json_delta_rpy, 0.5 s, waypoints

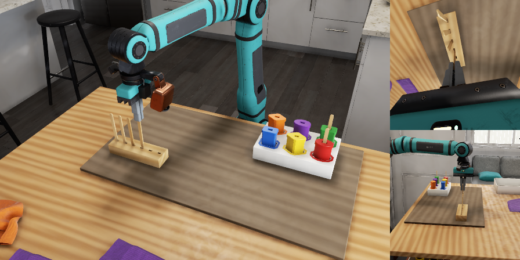R 685 -35 1040, 0 0 -100, -98 -21 0, 2. Camera 1287 686 1652, -62 -52 -59, -62 78 -4

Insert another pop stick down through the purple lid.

{"arm": {"position": {"x": -122.4, "y": 141.7, "z": 81.0}, "grip": 0.00}}
